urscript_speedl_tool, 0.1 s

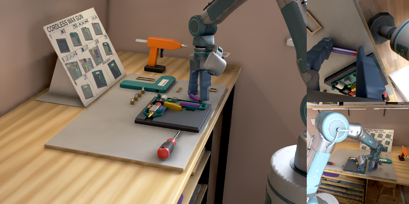R 202 592 1680, 7 99 -15, 45 -16 -88, 63. Base. Camera 628, 2 35 94, 100 -5 0

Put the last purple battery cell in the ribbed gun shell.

speedl(in_tool([0.004, 0.012, -0.031, 0.00, 0.00, 0.00]), a=5)
rq_move(99)
set_base([0.000, 0.000, 0.00])
